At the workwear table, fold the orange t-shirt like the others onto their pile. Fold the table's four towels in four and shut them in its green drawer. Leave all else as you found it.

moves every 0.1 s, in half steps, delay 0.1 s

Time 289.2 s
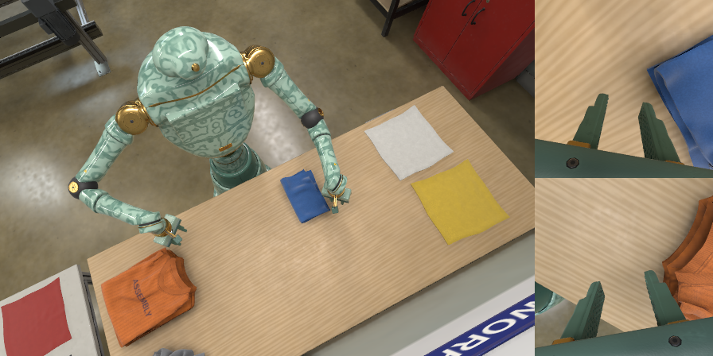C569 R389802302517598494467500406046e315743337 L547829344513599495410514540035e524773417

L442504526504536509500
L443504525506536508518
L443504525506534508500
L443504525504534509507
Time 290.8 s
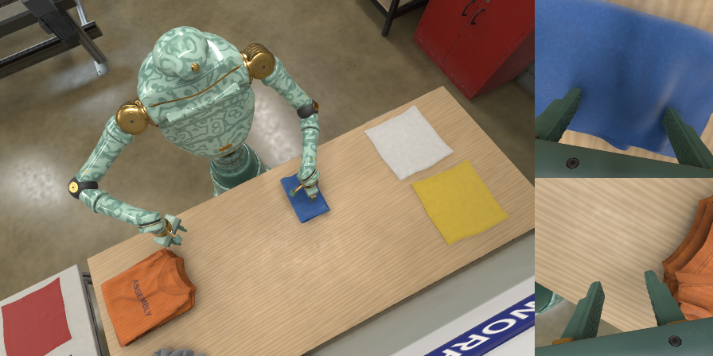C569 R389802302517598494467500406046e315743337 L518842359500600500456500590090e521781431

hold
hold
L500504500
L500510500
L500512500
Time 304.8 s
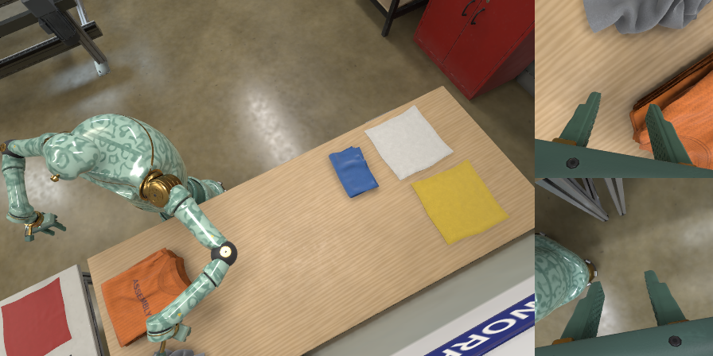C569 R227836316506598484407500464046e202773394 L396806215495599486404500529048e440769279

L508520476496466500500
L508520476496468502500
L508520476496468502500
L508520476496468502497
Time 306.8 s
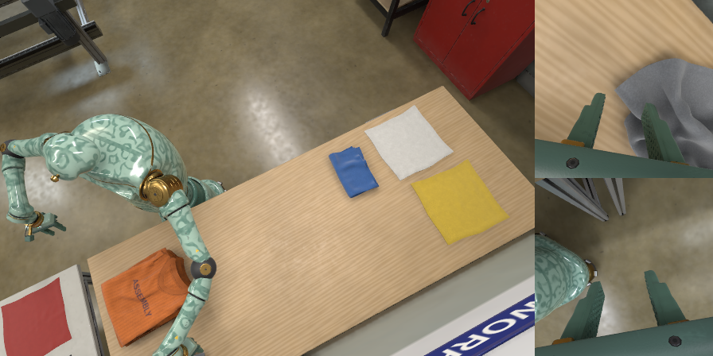C569 R227836316506598484407500464046e202773394 L404834189518597482447495415042e416780267

L503518488497480499500
hold
hold
hold
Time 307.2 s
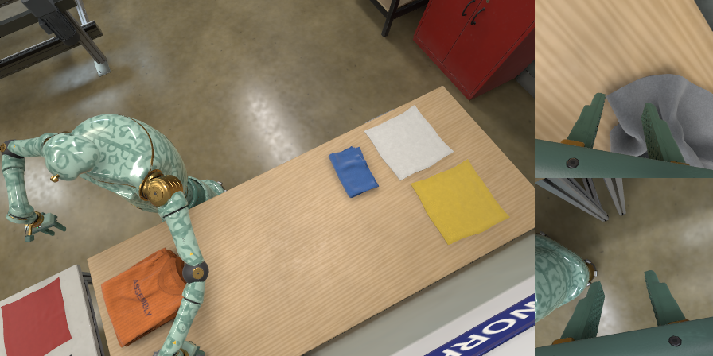C569 R227836316506598484407500464046e202773394 L404837187521596484458494410042e413780266

L501508502
L504518503
L504522503502500499500
L504522503
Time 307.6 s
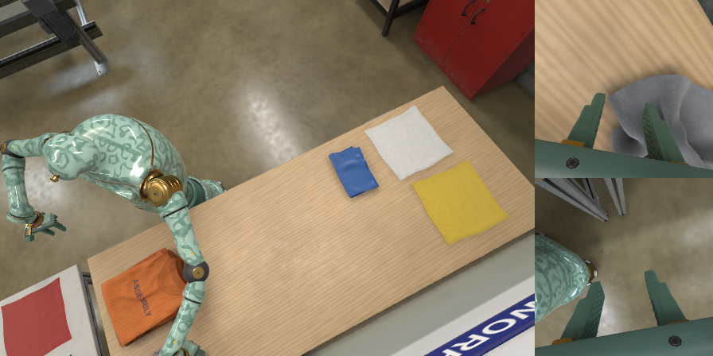C569 R227836316506598484407500464046e202773394 L405840188521596484458494410042e412781266

L502520504
L504522503500498500500
L504526503
L501528502
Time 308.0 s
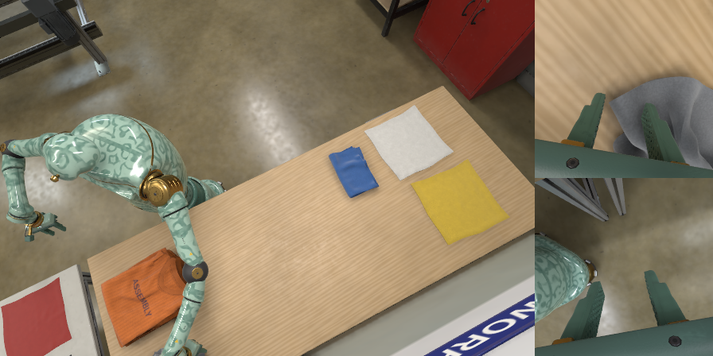C569 R227836316506598484407500464046e202773394 L406845188521597485458495409042e411783266

L500518500
L500506500
hold
hold
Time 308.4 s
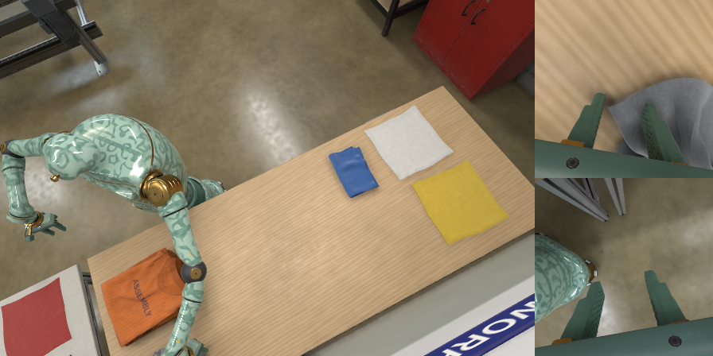C569 R227836316506598484407500464046e202773394 L405848188521596484458494409041e410784267

L501502502502500499495
hold
L501502502500500500497
hold
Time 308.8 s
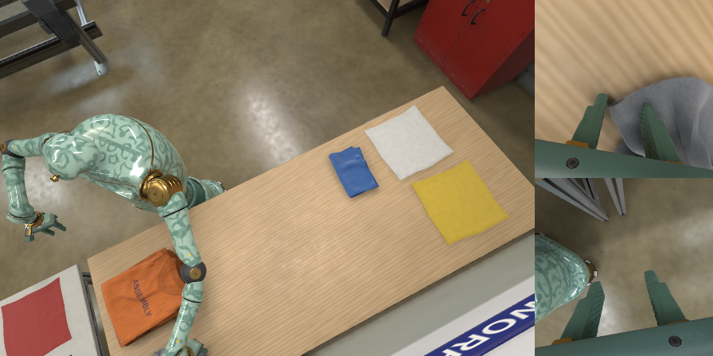C569 R226836316506598484407500464046e202773394 L405848188521596484458495409034e410784267

L503502501502500499495
hold
hold
hold
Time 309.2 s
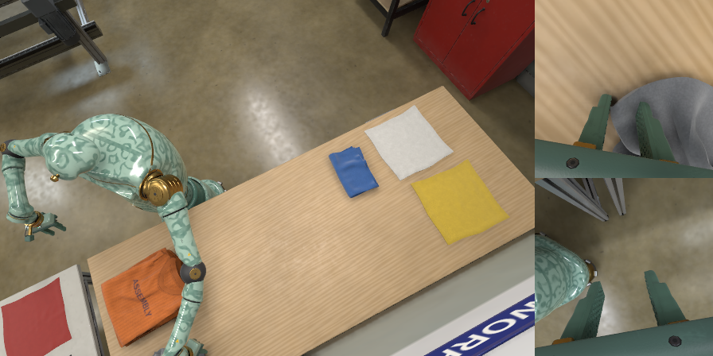C569 R226836316506598484407500464046e202773394 L405848188521597485458495409029e409783266

L501502502500500500493
hold
hold
hold
L503502501502500499494
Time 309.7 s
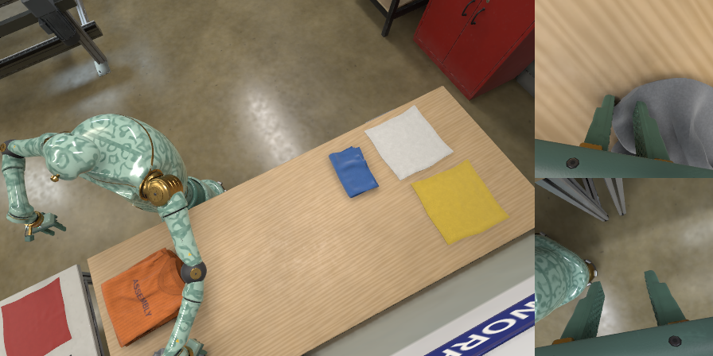C569 R227836316506598484407500464046e202773394 L405848188521596484458495409022e410784266

hold
hold
hold
L501502502500500500494
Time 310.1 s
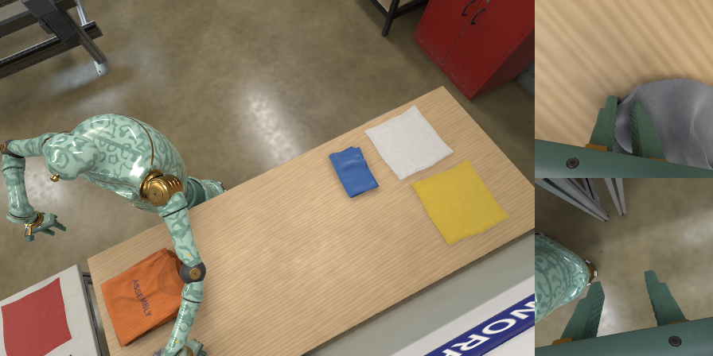C569 R226836316506598484407500464046e202773394 L405848188521597485458495409016e409783266

hold
hold
hold
L501502502500500500497
